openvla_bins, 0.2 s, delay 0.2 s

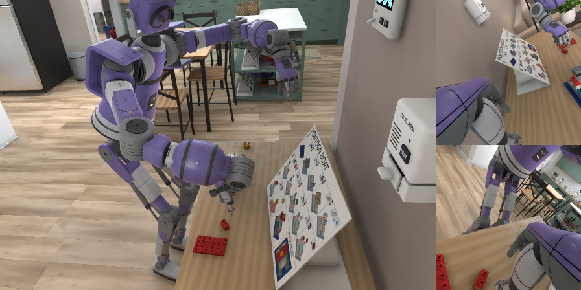R 27 190 996, 11 84 54, -38 -46 80, 29, tips 15 16 124, 15 77 125, 6 44 74, -10 40 66. L 261 -194 1231, 8 85 53, -29 -49 83, 26, tips 15 -18 124, 15 -75 125, 7 -44 74, -10 -40 66. Base. Camera 761, -7 -85 -52

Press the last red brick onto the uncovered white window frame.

127 131 128 128 127 128 77 128 128 128 128 128 128 128 128 128 128 128 128 128 128 128 128 128 128 71 128 128 128 128 128 128 128 128 128 128 128 128 128 128 128
